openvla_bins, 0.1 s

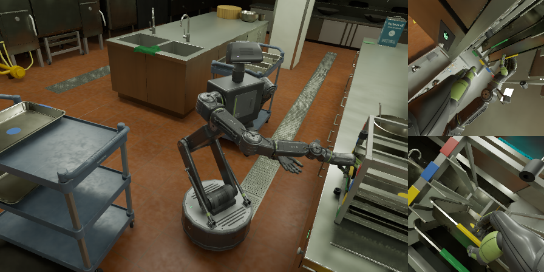R 696 165 1306, 57 76 32, 79 -40 -46, 28, tips 15 24 124, 21 68 125, 4 66 125, -13 66 121, -28 67 109. L 479 90 1475, 13 -53 -84, -13 -85 52, 29, tips 55 -104 74, 27 -143 97, 4 -153 102, -17 -145 97, -40 -124 84. Base. Camera 1762, 7 -83 -55

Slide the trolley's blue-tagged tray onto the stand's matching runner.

120 123 127 128 128 128 71 128 128 128 128 128 128 128 128 128 128 128 128 128 128 128 128 128 128 128 128 128 78 128 128 128 128 128 128 128 128 128 128 128 128 128 128 128 128 128 128
